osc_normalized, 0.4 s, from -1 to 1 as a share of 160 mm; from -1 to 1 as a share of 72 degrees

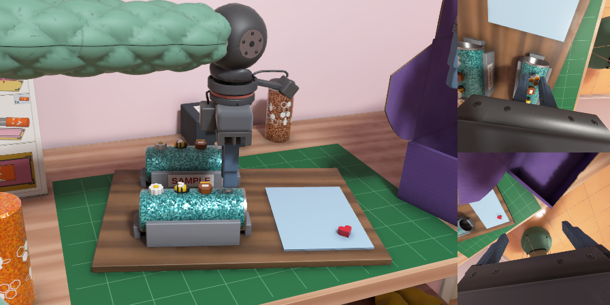R 730 -122 1073, 0 0 -100, 0 -100 0, 110. L 726 245 911, 0 0 -100, -99 -10 0, 21. Camera 29 249 1276, 90 0 -43, 1 -100 4

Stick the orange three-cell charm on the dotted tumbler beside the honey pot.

[0.000, -0.002, 0.000, 0.000, 0.000, 0.000, -1.00, 0.001, 0.001, -0.062, 0.000, 0.000, 0.000, 1.00]
